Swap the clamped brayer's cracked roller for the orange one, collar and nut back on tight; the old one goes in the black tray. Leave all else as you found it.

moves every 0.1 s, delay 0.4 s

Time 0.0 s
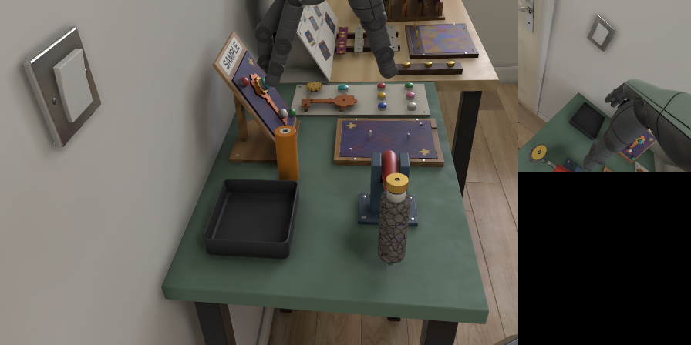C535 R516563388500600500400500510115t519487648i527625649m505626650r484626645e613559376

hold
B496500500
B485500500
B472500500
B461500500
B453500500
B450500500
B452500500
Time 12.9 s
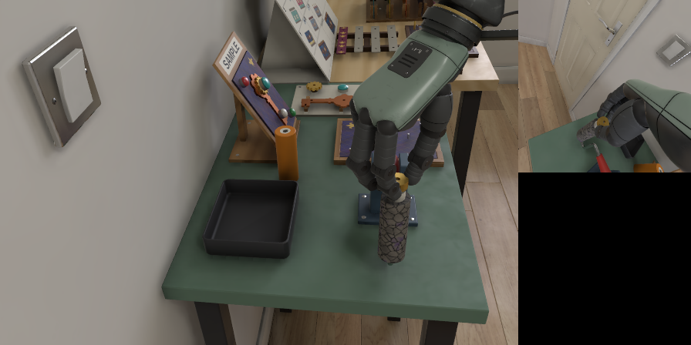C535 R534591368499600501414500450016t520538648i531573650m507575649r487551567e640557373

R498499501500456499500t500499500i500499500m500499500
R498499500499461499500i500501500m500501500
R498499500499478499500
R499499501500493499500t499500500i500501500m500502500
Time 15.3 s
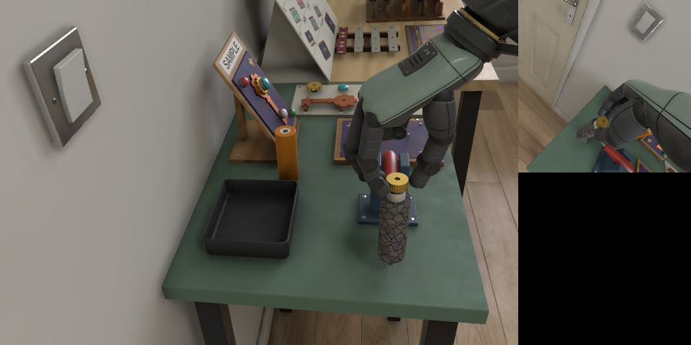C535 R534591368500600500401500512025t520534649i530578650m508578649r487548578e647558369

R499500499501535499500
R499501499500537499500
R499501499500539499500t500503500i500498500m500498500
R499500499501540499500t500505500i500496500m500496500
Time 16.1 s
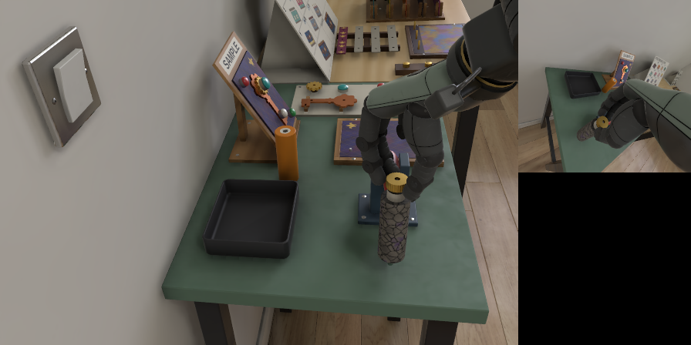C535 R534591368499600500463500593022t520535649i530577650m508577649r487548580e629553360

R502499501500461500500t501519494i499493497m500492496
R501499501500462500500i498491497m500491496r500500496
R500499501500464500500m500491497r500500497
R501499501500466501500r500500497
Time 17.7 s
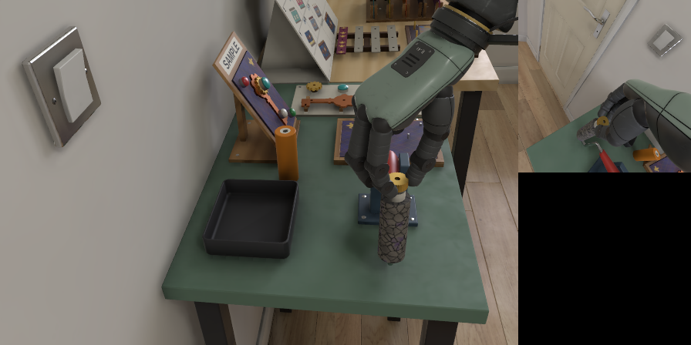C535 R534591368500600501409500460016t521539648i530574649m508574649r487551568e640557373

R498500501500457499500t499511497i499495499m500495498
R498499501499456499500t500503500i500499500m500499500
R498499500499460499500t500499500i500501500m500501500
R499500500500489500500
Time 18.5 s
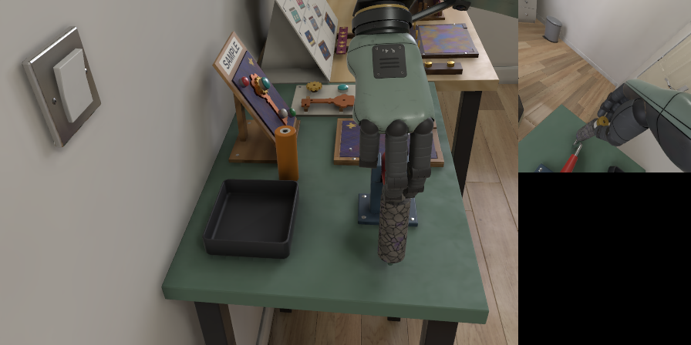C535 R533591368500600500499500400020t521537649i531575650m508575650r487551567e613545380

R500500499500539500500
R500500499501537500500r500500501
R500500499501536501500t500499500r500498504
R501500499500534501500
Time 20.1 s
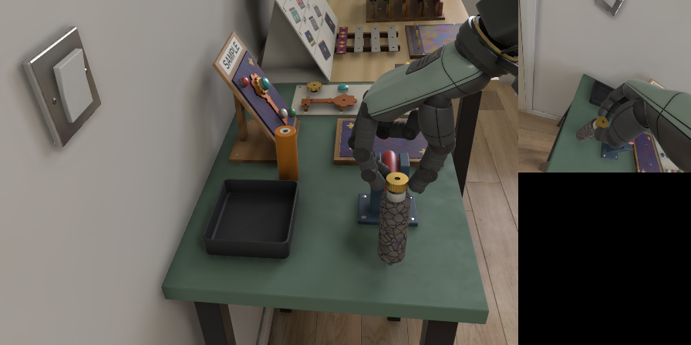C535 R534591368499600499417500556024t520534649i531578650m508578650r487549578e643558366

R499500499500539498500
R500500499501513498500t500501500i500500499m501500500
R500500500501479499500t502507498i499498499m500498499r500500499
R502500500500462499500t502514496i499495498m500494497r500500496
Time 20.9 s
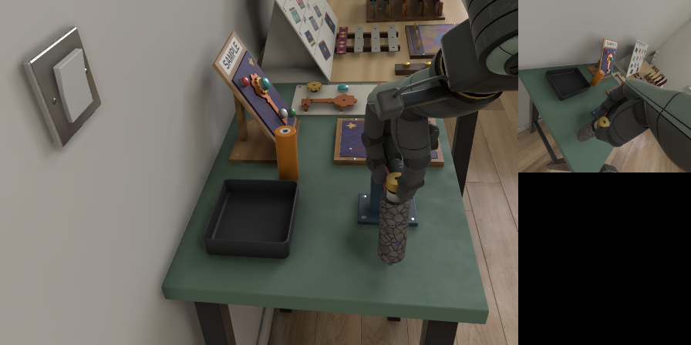C535 R533591367500600500469499595020t519537649i531575649m508576650r487549579e629553360

R500499501500467501500r500500497
R500499501500467501500r500501497
R500499501499467500500
R500499502499468500500r500501497
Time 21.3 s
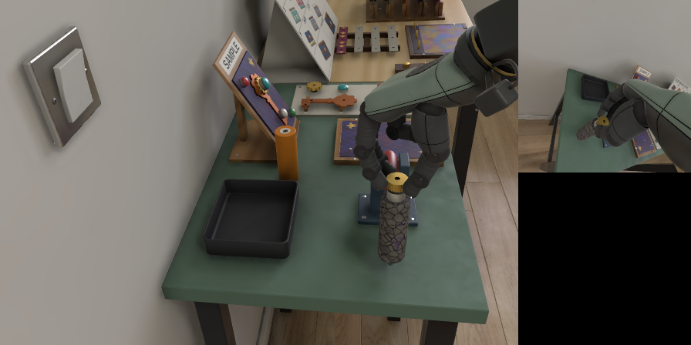C535 R534591367501600500417500556016t521539648i531574649m508574649r487549574e644558366

R500499501499468501500
R500499501499468500500
R500499501500468500500t499517495m499492497r500502498
R499499501500467500500
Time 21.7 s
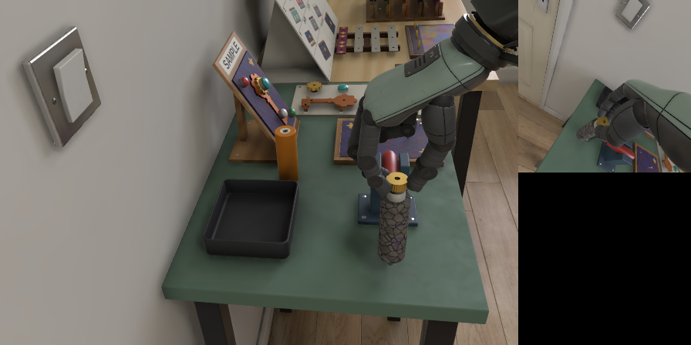C535 R534591368500600500400500510016t521539648i530574649m508574649r487550571e646558369

R499499501499465500500
R499499502499464500500
R499499502499462499500
R498500501500460499500
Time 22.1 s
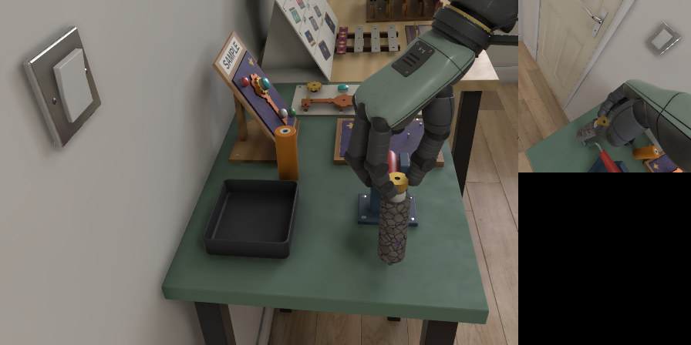C535 R534591368500600501408500462016t520539648i530574649m508575649r487551568e641557373

R498500501500458499500t499513496i499493498m500494498
R498499501499456499500t500505499i500498500m500498500
R498499501499456499500t500499500i500501500m500501500
R499499500499469500500
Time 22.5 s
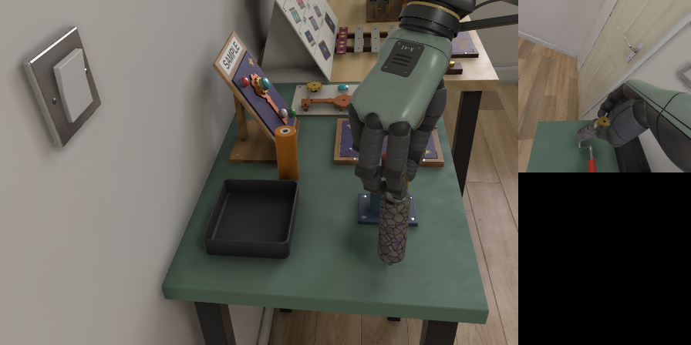C535 R534591368500600500442500418016t520539648i530574649m507574649r487552567e627552378

R499499500500486500500t499499500i500501500m500501500
Rm500502500
Rt499500500i500501500
R500500500499501499500
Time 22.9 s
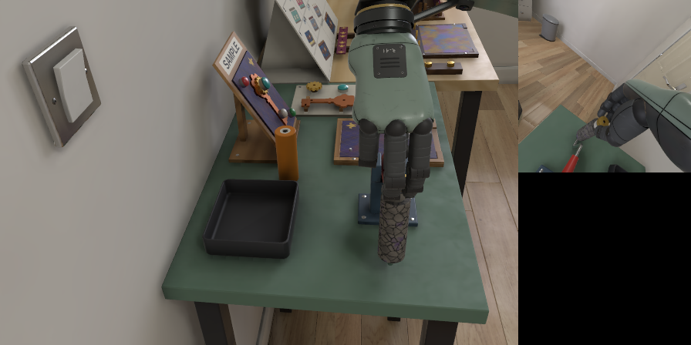C535 R534591368500600500502500400019t521537648i531575650m507575650r487552567e611544381

R500500500499514499500t500500499
R500500500500532500500i500499500
R502500500501541500500
R502500499500543501500
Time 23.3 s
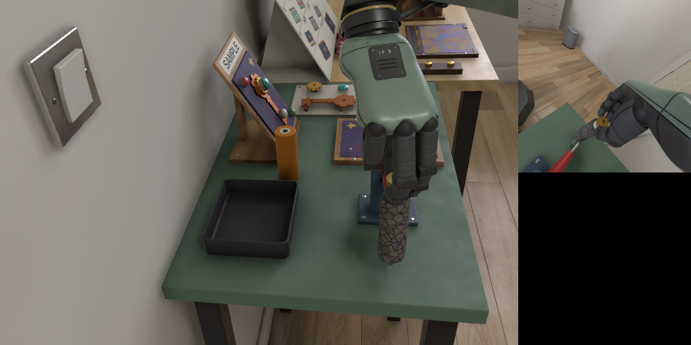C535 R534590368500600500508500400022t520536649i531577650m507577649r487552567e609543381

R501500499500542501500i499499499
R500500499500540501500
R500500499500537501500
R501501500500536500500
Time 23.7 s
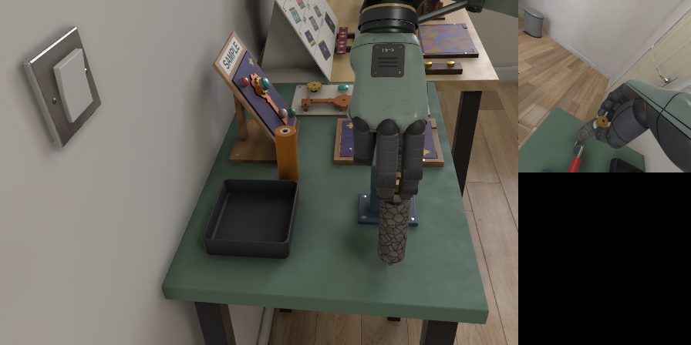C535 R534591368501600500461500408022t520536648i531576650m507577649r487552567e625551378

R501500500501534500500t500501501
R500500499501532501500t499497501i501503501m501501500r500499503
R500500499501531501500t499498501i501502501r500496513
R500501500501531500500r500497512
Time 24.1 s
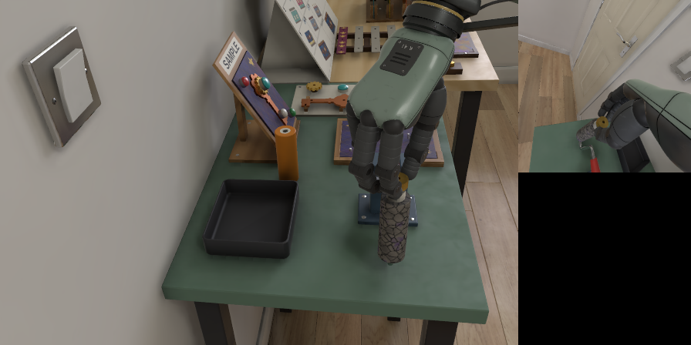C535 R534591368500600499415500447022t520536648i530576649m507577649r487552567e639557373

R500500500501532500500r500498508
R500500499500532500500r500500502
R500500499500532500500
R500500499501532500500
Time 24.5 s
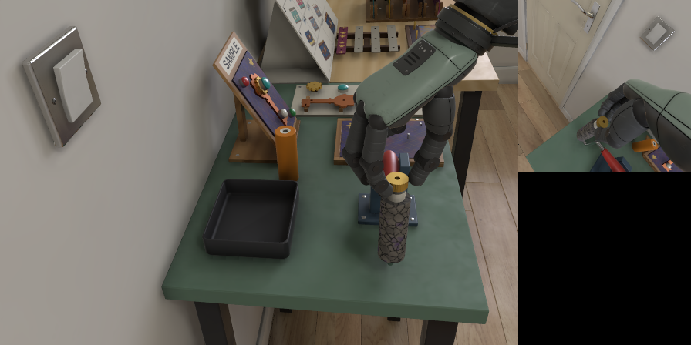C535 R534590368500600500400500494025t519534649i531578650m508578649r487549575e646558370

R500501499501532500500
R499501499501534499500
R499500499500536499500
R499500499500538499500t500503500i500498500m500499501
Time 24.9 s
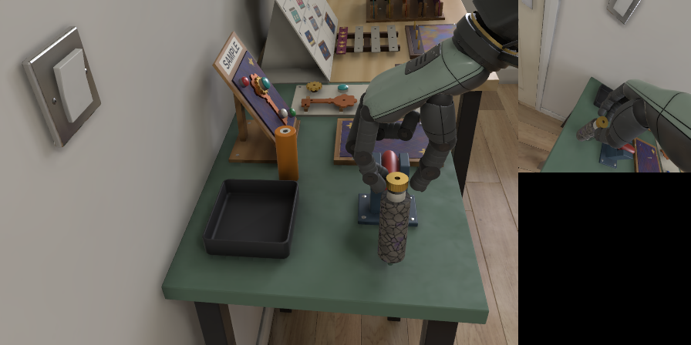C535 R534590368500600499410500543025t519534649i531578650m508578649r487548580e645558367

R499500499500540499500t500506500i500495500m500496501
R499500499500541499500i500495500m500495500
R500500500501519498500t501503499i500498499m500499499
R500500500501484498500t502510497i499497499m500496498r500501498
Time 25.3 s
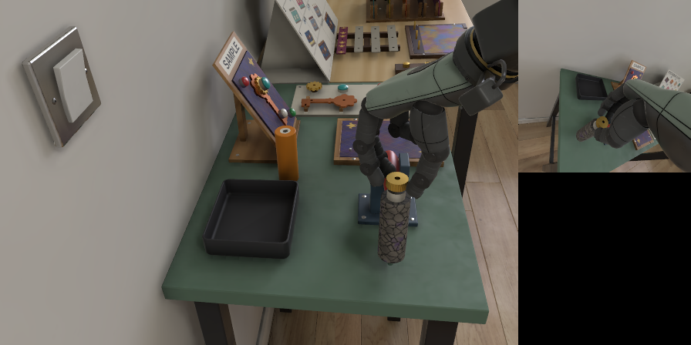C535 R534591368499600499438500579025t519534649i531578650m508578649r487548580e638556363

R501500500500464499500t503515495i499495498m499494497r500500496
R502499501500461500500t502516495i499494498m499493497
R501499501500461500500t501517495i499492498m500492497r500500496
R500499501500463500500t500517495i498491497r500500497
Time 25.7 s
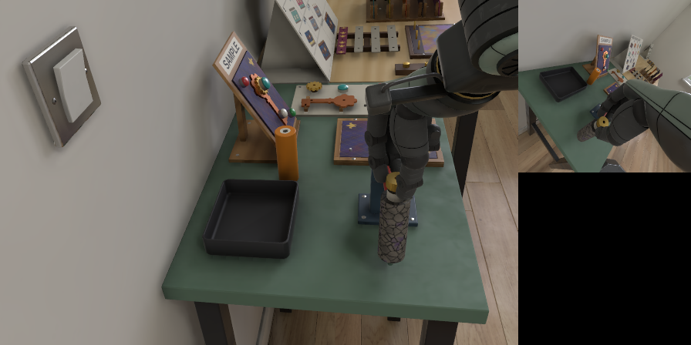C535 R533591367500600500478499598019t518537649i531574650m508576650r487548579e628553360

R500499501499465500500t500518494i498490497m500492497r500500497
R501499501499467501500i498491497r500501497
R501499501499467501500t500517495i499492498r500501497
R500499501500467500500t499516495m500493497r500501497
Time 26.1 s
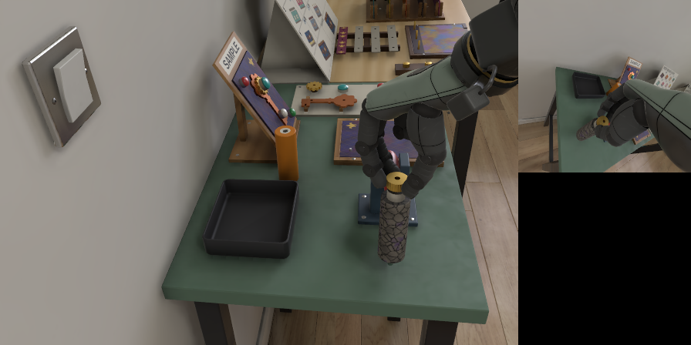C535 R534591367501600501427500569016t521539648i531574650m508575649r487549575e641557365

R500499501500468500500r500501497
R500499501499468500500t499515496i499492498
R500499501499468500500t499514496i499493498m500494498r500501498
R500500501499468500500t499513496r499502499
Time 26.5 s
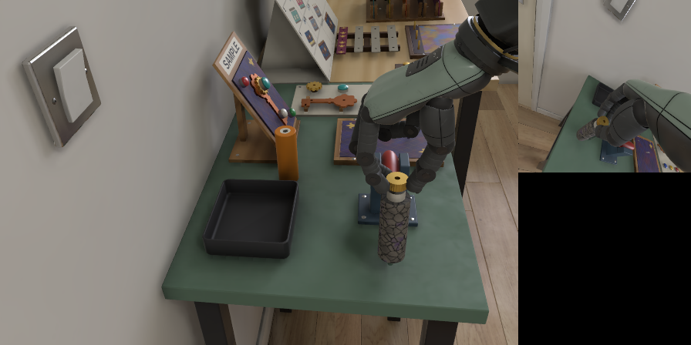C535 R534591368500600500403500524016t520539648i531574650m508575649r487549571e647558368

R499500501499468500500t499512496i499494498
R499499501499466500500t499511497i499495498m500495498
R499499501500464500500
R499500501500463499500
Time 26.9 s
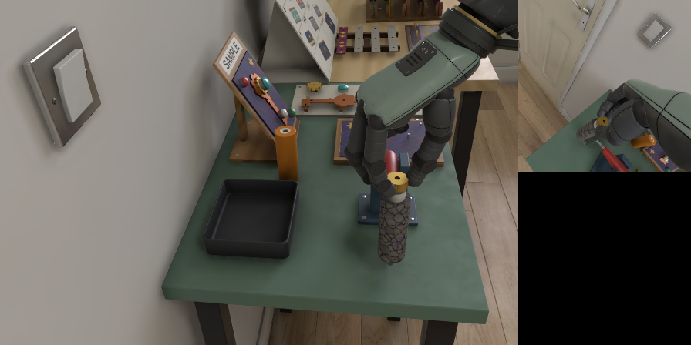C535 R534591368500600501403500476017t519539648i531574650m508575650r487551568e643558372

R499500501499460499500t500512497
R499499501499458499500t500511497
R499499500499456499500t500505499i499498500m500498500
R498499500500455499500t500499500i500499500m500499500
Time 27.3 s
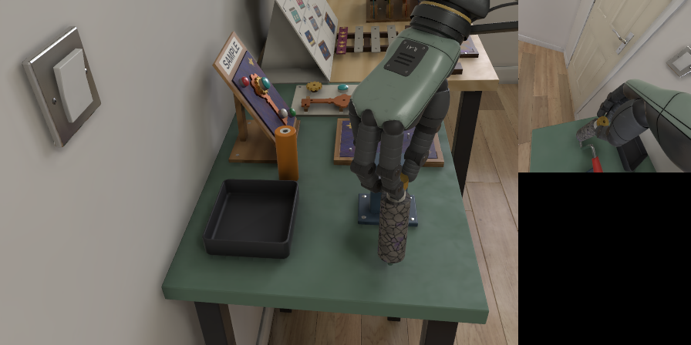C535 R534591368499600501428500430017t519538648i531574649m508575650r486552567e632554376

R499499500500476499500i500501500m500501500
R500499500499512499500t499499500
R501499500499536499500t499499500i500501500m500502500
R502499500500543500500t500498500i500502500m500503500
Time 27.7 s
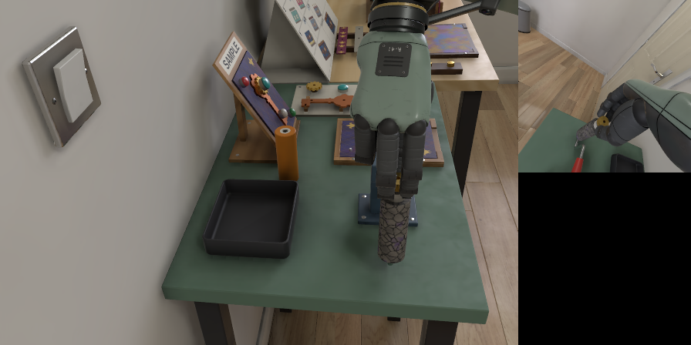C535 R534591368499600500485500401018t519538649i531574650m509575650r486552567e614546380

R501500499500542501500m500502500
R500501499500540501500
R500501499500538500500r500499503
R501500499500536500500r500499506
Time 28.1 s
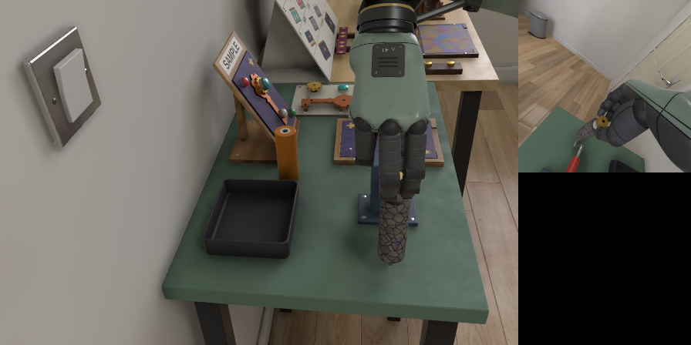C535 R534590368501600500463500407022t519536649i532576650m509577650r486552567e624551379

R501500499500534501500i499500500r500499506
R501500499500533501500r500499506
R500500499501532500500r501498505
R500500499501532500500r501498505
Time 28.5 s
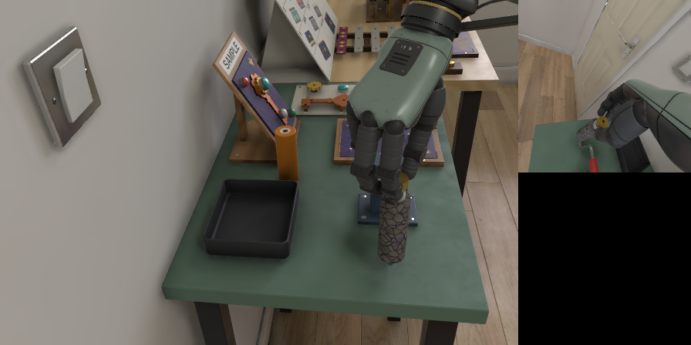C535 R534591368501600500417500444024t519535649i531577650m509578650r486551569e639557374

R499500499500532500500
R500501499500531500500
R500501499501532500500
R500501499501532500500
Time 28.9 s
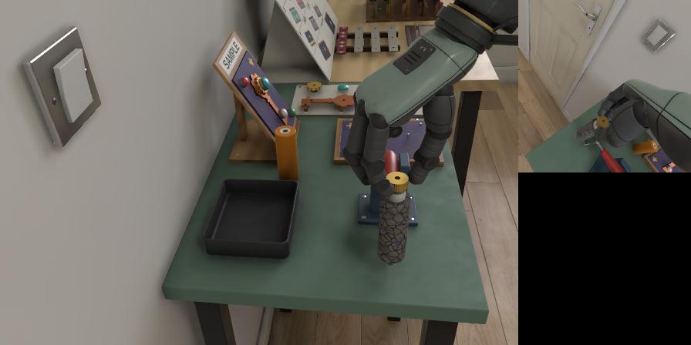C535 R534590368500600500400500492024t519535649i531578650m509579650r486549577e646558370

R500500499501532499500i500501500
R500500499500534499500
R499500499500536499500
R499501500501537499500t500501500i500499500m500499500
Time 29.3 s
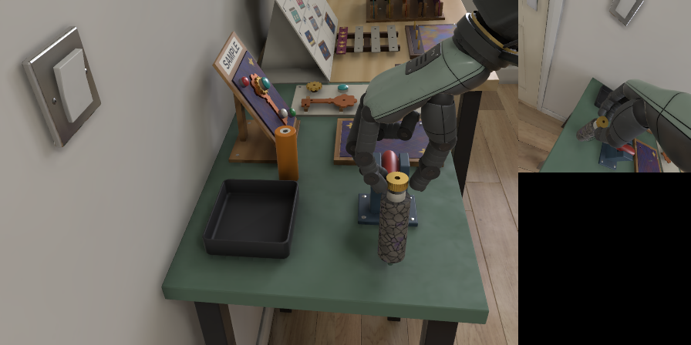C535 R534590368499600499408500540024t519535649i530578650m509578650r487549579e645558367

R499500499501539499500t500505500i500496500m500495500
R499500499500541499500i500495500
R499500499500526499500t500501500i501500500m500499500
R500500500500492498500t502507498i500498499m499498498r500500499
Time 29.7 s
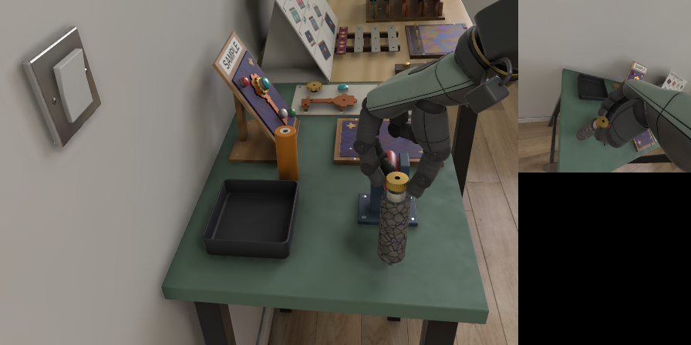C535 R534590368499600499442500581025t519535649i530578650m509578650r487549579e635555362

R501500500500467498500t503514496i499495498m499494497r500500496
R502499501500460500500t503517495i499493498m499492497
R501499501500461500500t501518494i499493498m500492497r500500496
R500499501500463500500i499492498r500500497
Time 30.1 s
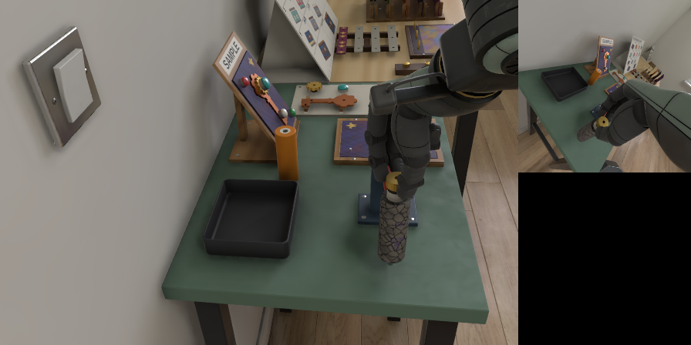C535 R533591367499600500480500598021t518536649i531576650m508576650r487549579e627552359

R500499501500465501500t499518494i498491497m500492497r500500497
R500499501500466501500r500501497
R500499501500467500500t498518494r500501497
R500499501499467500500
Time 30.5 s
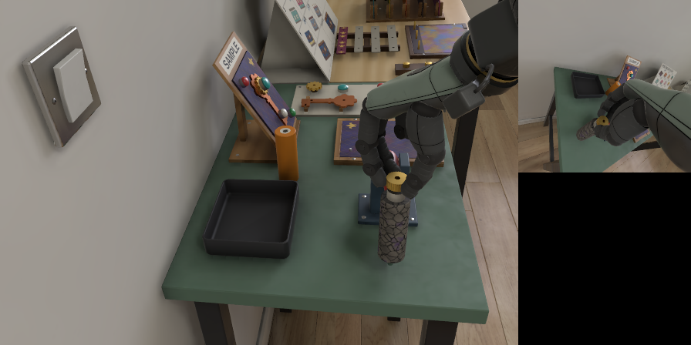C535 R534591367501600500429500571016t522539648i531575649m508574649r487549575e641557365

R500499501499468501500t498517495r500501497
R500499501499468501500
R500499501500468500500
R499499501500468500500t499516495i499492498m500492497r499501499
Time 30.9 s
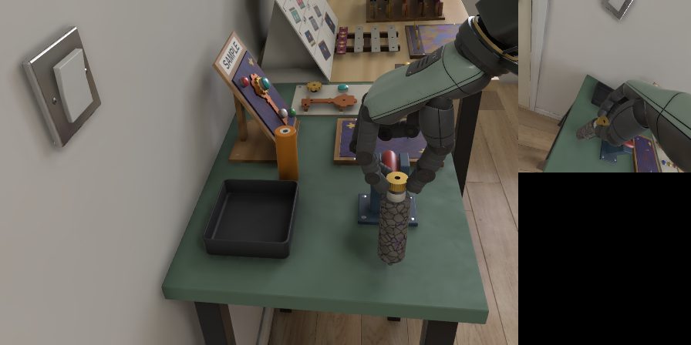C535 R534591368501600501404500527016t521539648i530574649m508574649r487550571e647558368

R499499501499467500500
R499499501499466500500t499515495i499493498m500493497
R499499501500464499500t499514495i499494498
R499499501500463499500t499513496m500494498
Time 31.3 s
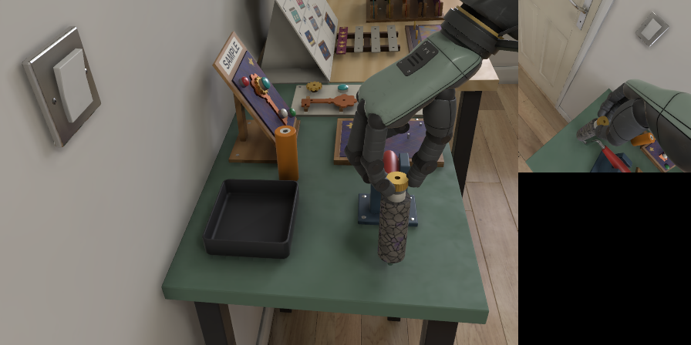C535 R534591368500600501402500478016t520539648i530574649m508575650r487551568e644558371

R499499501499461499500
R499499501499458499500t499514496
R499499500499456499500t499507498i500497499m500497499
R499499500499456499500t500499500i500500501m500499500
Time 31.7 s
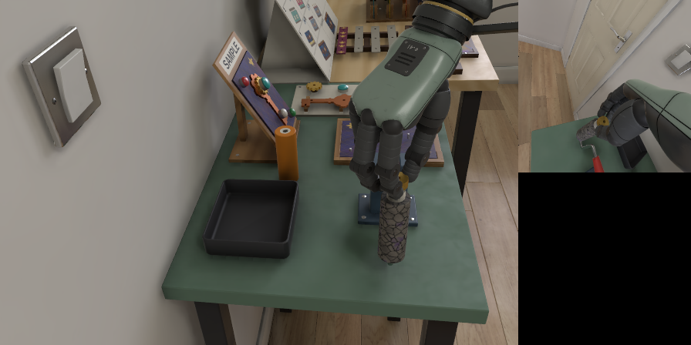C535 R534591368500600501427500432017t520539648i531574649m508575650r486551568e633555376

R499499500499462500500i500501500m500501500
R499499500500479500500
R500499500500494499500t499500500i500501500m500502500
Rt500499500i500502500m500502500
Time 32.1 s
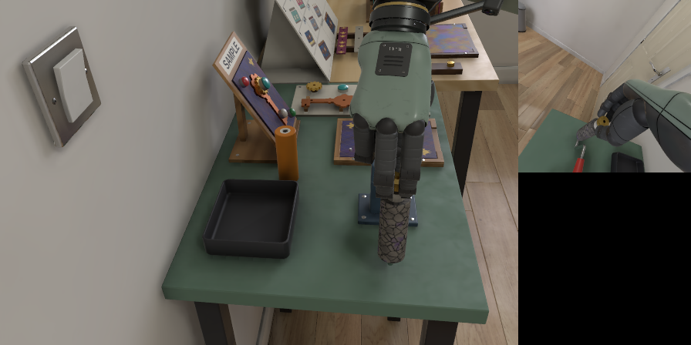C535 R534591368500600500481500402017t519538648i531574649m508575650r486551568e615546380

R500499500
R500500500500507500500i500500499
R500500500500524500500i500499500
R501500500500539500500
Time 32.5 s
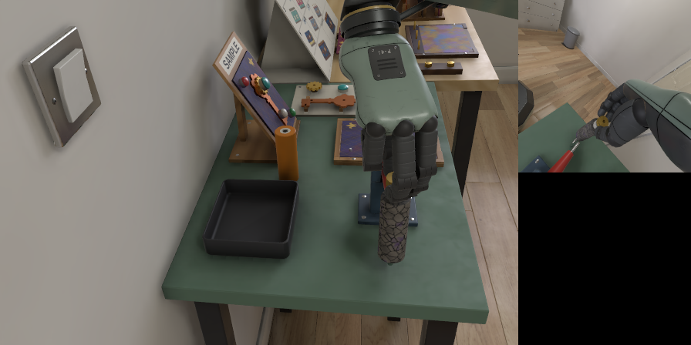C535 R534590368500600500508500400021t520536649i531576650m508577650r486551568e609543381

R502500500500543500500
R502500499500543500500
R500500499500541501500
R500500499500538501500
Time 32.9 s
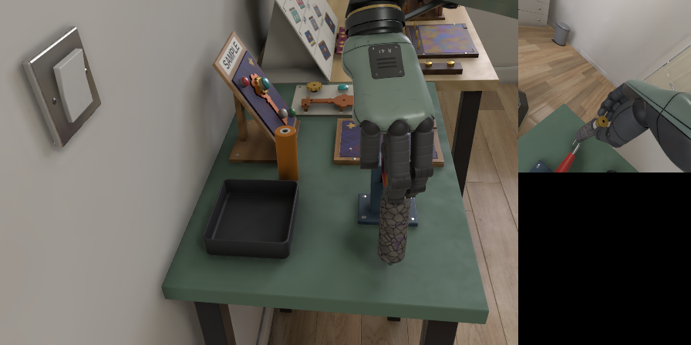C535 R533590368500600500483500401022t520536649i531577650m508578650r486551568e618548380

R500500499500537501500
R501500499501535501500
R501500499501533500500
R500500499500532500500r500500501
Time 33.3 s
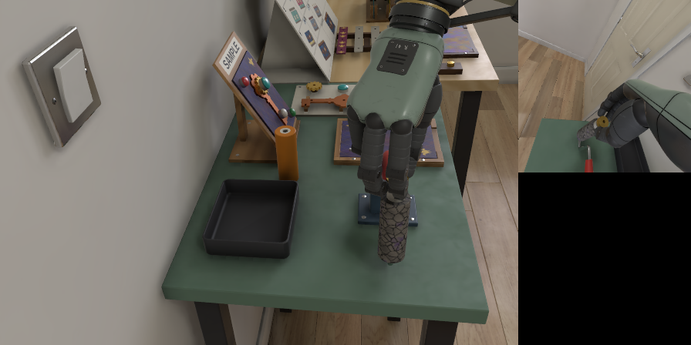C535 R534590368500600500427500431022t520536649i531576650m508578650r486551568e635555375

R499500500501531501500
R500500500501531501500
R501500499501532500500
R500500499501532500500
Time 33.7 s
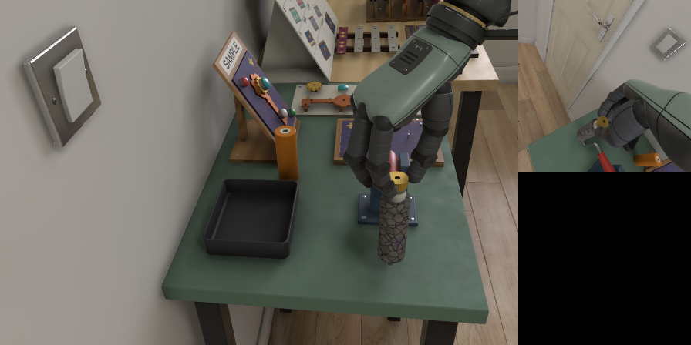C535 R534590368501600499403500478022t520536649i531576650m508578650r486551568e645558371

R499500499501532500500
R500501499500532500500
R500501499500534500500
R499500499500536499500t500499500r500499502
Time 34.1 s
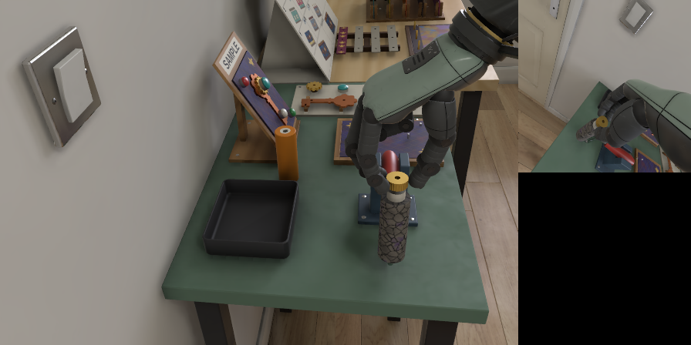C535 R534590368500600500404500526023t520536649i531577650m508578650r486551569e646558368

R499500499500538499500t500501500m500499500r501497509
R499500499501540499500t500504500m500496500r501497511
R499500499501541499500t500505499i499498500m500498499r500499508
R499499500500528499500t501512497i499494499m500495498r500501500
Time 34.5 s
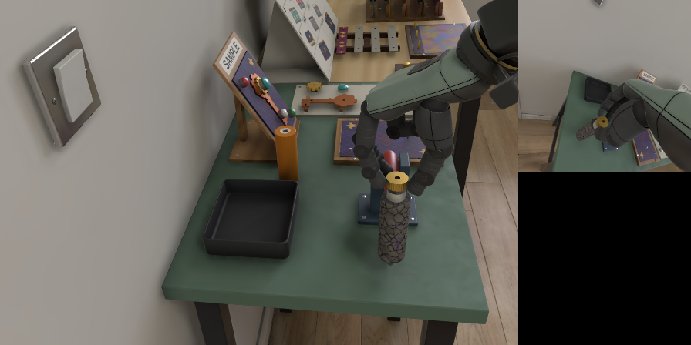C535 R534591368499600500429500571023t520536649i531576650m508578650r486551569e639557364

R500499500500495499500t503519494i499491497m500492496r500500496
R500500500500469499500t503519494i499491497r500500496
R501499501500460499500t503519494i499491498m499491497r500500497
R501499501500460500500r500500497
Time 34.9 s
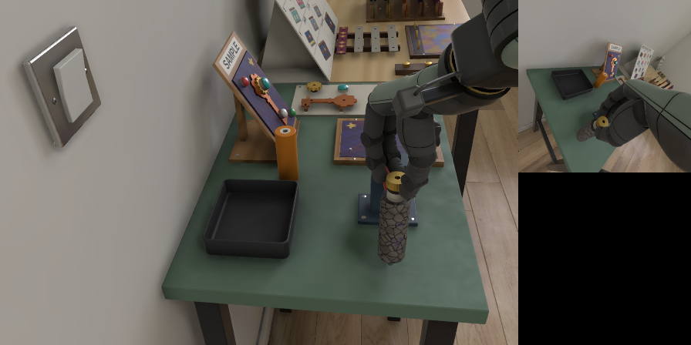C535 R534590367499600500480499598020t518537649i531576650m508576650r486548579e625552359

R500499501500461500500i498491497r500500497
R500500501499464500500t501518494m500493497r500501497
R500500501499466501500t501517494r500501497
R500499501499467501500t500516495i499492498m501494498r500501497
